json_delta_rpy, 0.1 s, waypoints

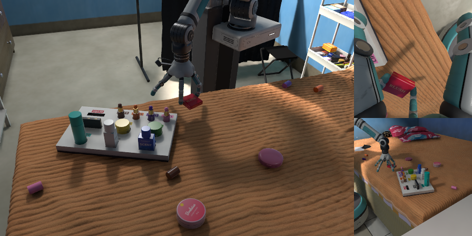R 259 -558 725, 0 0 -100, 35 94 1, 158, tips 0 -119 127, 112 -36 129, 69 95 129, -36 52 146, -62 -22 147. Base. Camera 1111 -1251 1398, -63 50 -59, 62 79 1

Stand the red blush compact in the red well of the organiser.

{"arm": {"position": {"x": 8.5, "y": -18.5, "z": 48.4}, "rotation": {"roll": 1.3, "pitch": -4.5, "yaw": -11.4}, "thumb": {"thumb_x": 0.0, "thumb_y": -0.8, "thumb_z": -0.5}, "index": {"index_x": 0.0, "index_y": 0.1, "index_z": 0.1}, "middle": {"middle_x": -0.1, "middle_y": 0.0, "middle_z": 0.1}, "ring": {"ring_x": -1.9, "ring_y": -14.6, "ring_z": -0.9}, "little": {"little_x": 6.8, "little_y": 13.0, "little_z": 0.0}}}
